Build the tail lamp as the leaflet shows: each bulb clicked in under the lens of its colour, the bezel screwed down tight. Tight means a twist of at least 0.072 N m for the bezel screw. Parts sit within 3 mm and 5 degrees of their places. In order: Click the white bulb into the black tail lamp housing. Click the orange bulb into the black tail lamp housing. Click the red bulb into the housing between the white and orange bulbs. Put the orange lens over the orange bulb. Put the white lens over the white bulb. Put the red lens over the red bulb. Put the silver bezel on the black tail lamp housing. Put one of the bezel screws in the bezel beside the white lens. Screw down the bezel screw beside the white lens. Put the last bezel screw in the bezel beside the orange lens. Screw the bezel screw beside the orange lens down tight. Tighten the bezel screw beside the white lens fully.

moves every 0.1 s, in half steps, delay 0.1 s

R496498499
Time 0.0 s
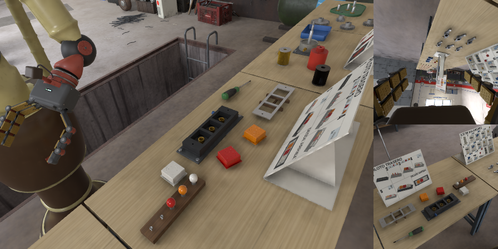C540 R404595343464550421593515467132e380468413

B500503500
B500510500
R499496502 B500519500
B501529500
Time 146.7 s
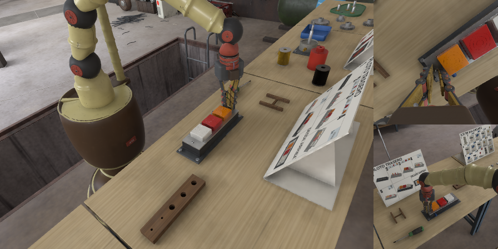C540 R530643443501600500409501460013e440525472

R496498499498478499500
R501496502500540500500
R503496503500590500500
R505496504500614500500
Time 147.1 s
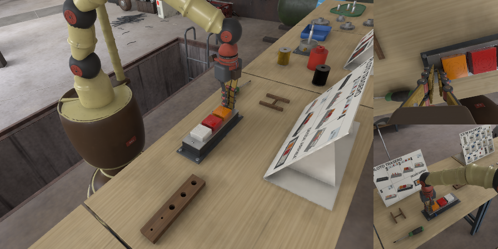C540 R530643442501600499419500442008e440525472

R505496504501620498500
R508496502501620498500
R508496500501620498505
R507496498501620498500
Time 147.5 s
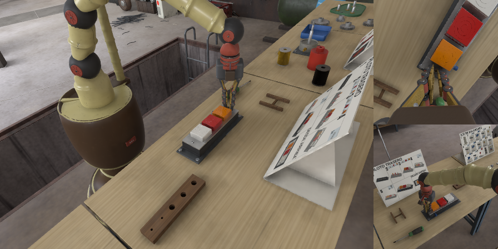C540 R531643443500600499402500519008e441525472

R507496498501612496500
R505496497501574496500
hold
hold
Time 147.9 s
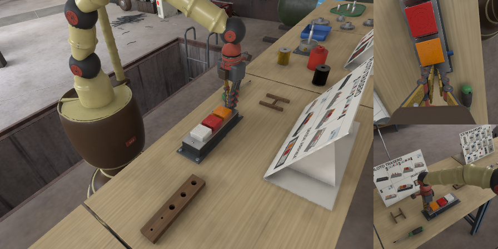C540 R532643442500600500439500579010e442526472

hold
hold
hold
hold
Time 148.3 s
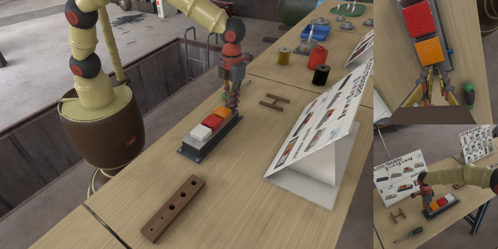C540 R532643442501600500441501580013e441526472

hold
hold
R494496498
hold
hold
R496498499
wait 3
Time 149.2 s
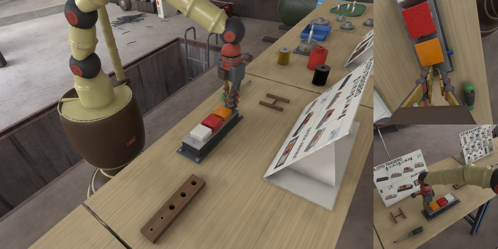C540 R532643442501600500441501580013e441526472

R498498499
R498500499
hold
R496500499
R496500499
R498496499
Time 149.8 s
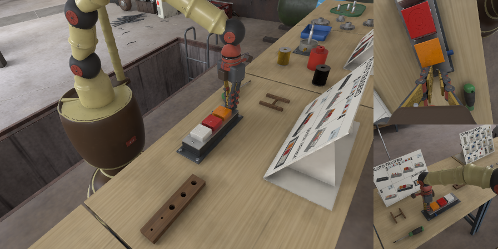C540 R532643442501600500441501580013e441526472

hold
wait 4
R495496503500454500500
R493498504498408499500
R491498503498384499500
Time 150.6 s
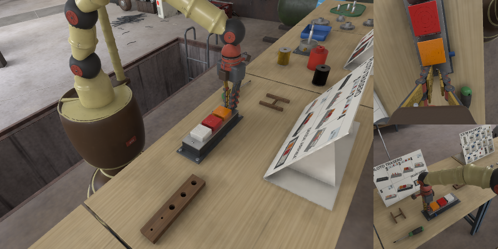C540 R532643442500600500426500567013e441526472

R489498501500382500500
R490498499500382500500
R492498498500382500494
R492498498498382499500
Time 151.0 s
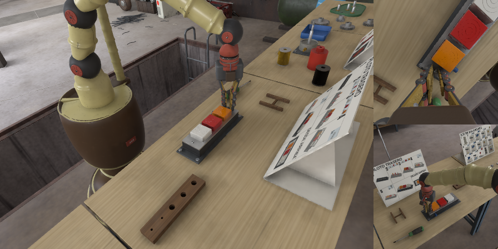C540 R530643443501600500401501490013e440525472

R493498496498390499500
R494498498498428499500
R496498499500478500500
R498498499500542500500
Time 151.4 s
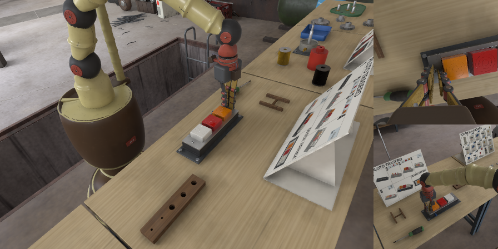C540 R530643442501600499425500433008e439525472

R500496500500590500500
R502496501500614500500
R504496499502620501500
R504496499501620498500
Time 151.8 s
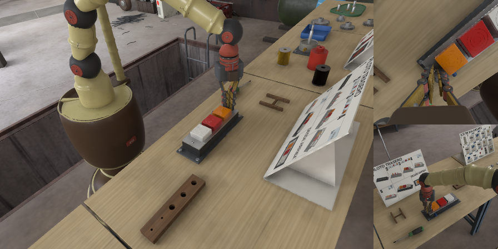C540 R530643443500600499401500488008e440525472

R505496497501620498505
R505496497501620498500
R504496495501610498500
R501496496500572500500
